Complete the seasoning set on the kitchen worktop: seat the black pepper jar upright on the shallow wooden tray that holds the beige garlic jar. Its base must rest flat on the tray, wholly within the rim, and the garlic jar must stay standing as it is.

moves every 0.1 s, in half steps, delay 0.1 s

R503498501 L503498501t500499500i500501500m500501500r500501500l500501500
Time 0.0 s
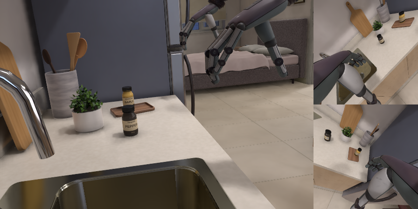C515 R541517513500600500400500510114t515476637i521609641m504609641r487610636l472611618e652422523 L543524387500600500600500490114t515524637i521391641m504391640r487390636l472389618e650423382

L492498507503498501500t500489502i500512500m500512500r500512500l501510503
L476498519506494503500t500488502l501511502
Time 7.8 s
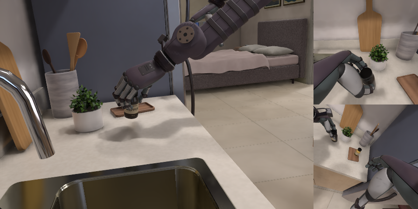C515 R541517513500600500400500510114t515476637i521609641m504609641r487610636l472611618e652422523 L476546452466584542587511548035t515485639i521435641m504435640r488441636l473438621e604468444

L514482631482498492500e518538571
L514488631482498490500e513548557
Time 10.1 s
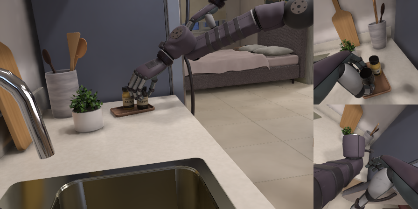C515 R541517513500600500400500510114t515476637i521609641m504609641r487610636l472611618e652422523 L480555497473592527587512548035t516485639i521435641m504435640r488441636l473438621e606495461

hold
Lt500493499i500504499m500503499
Lt499500500i500501500m500501500
Lt500502500i500498500m500498500r500498500l500498500
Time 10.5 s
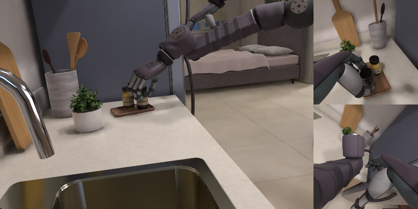C515 R541517513500600500400500510114t515476637i521609641m504609641r487610636l472611618e652422523 L480555497473592527587512548036t516486639i521435641m504435641r488441636l473438621e606495461

Lt500504500i500496500m500496500r500495500l500495500
Lt500509500i500488500m500489500r500489500l500489500
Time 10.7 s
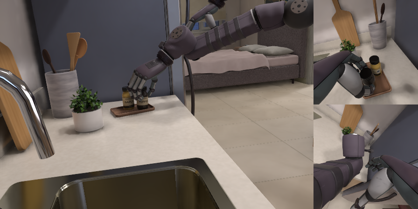C515 R541517513500600500400500510114t515476637i521609641m504609641r487610636l472611618e652422523 L480555496473592527587512548039t516488639i521434641m504434641r488440636l473437621e606495461

Li500488500m500488500r500482500l500483500
Lt500504500m500492500r500488500l500486500
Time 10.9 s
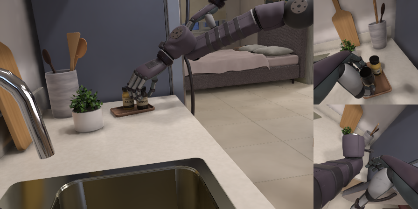C515 R541517513500600500400500510114t515476637i521609641m504609641r487610636l472611618e652422523 L480555496473592527587512548052t516493640i521426641m504427641r488432636l473430621e606495461

Li500498500r500492500
hold
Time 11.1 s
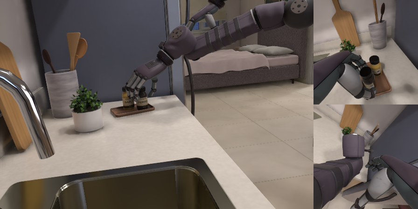C515 R541517513500600500400500510114t515476637i521609641m504609641r487610636l472611618e652422523 L480555496473592527587512548059t516496640i521421641m504422641r488423636l473421621e606495461

Lt499500500e492492491
Le489484485
